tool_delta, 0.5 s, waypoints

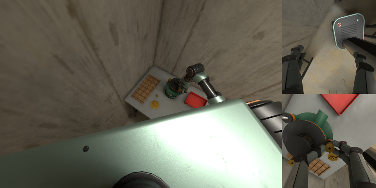R 316 671 364, -1 100 0, 18 0 -98, 15, tips 0 -17 145, 12 16 147, -12 15 146. L -273 813 -107, 0 100 0, 100 0 -4, 126, tips 0 75 146, 12 -74 147, -12 -74 147. Base. Camera 867, 0 90 44, 100 0 0

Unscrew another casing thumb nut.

R501500493500500546504t500497501i500503500m500503500 L500500500t500500500i500500500m500500500 B500500500
